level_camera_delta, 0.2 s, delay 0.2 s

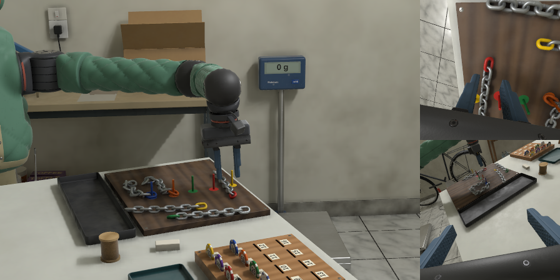R -593 431 1588, 92 39 -6, -9 7 -99, 110. L 31 557 1576, 5 100 0, -99 5 -12, 32. Camera 617, -1 29 96, 100 2 0

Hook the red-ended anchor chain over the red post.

R500500500500500500500 L509514498500488507500
